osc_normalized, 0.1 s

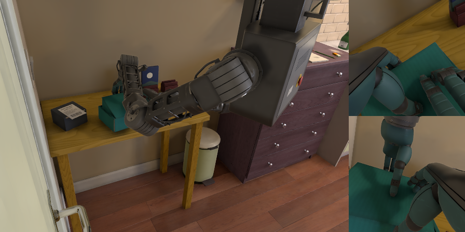R 550 40 96, 59 15 -79, 77 -41 49, 96, tips 16 -12 123, 21 105 124, 1 99 126, -14 103 123. L 617 57 103, -21 5 -98, -95 24 21, 70, tips 19 -11 125, 20 -97 126, 3 -95 126, -13 -94 122. Base. Camera -208 881 752, 46 -71 -53, -81 -58 7

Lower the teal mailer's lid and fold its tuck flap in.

[0.000, 0.000, 0.000, 0.000, 0.000, 0.000, -0.76, 0.000, 0.000, 0.000, 0.000, 0.000, 0.000, 0.000, 0.009, 0.000, 0.000, 0.000, 0.000, 0.000, 0.000, 0.000, 0.000, 0.000, 0.000, -0.32, -0.011, -0.018, -0.004, 0.003, 0.027, 0.002, 0.003, 0.010, -0.001, 0.000, 0.000, 0.000, 0.000, 0.000, 0.000]
